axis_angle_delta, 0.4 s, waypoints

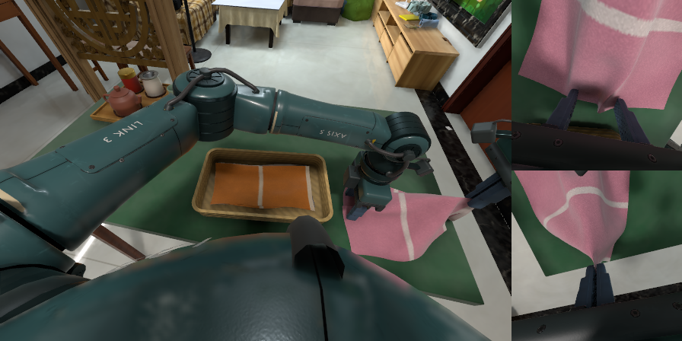R 382 -349 114, -1 -1 -100, 100 -3 -1, 3. L 384 -154 24, 0 0 -100, -100 0 0, 54. Base. Head 12 52. Camera 103 16 455, 60 13 -79, 21 -98 0

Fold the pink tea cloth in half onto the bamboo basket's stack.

right position: -0.1 0.0 0.0; rotation: -0.44 -0.85 0.28 0.3; gripper: 0.5
left position: 0.0 0.0 -1.0
base: 0.0 0.0 0.0
head: -0.2 -0.1
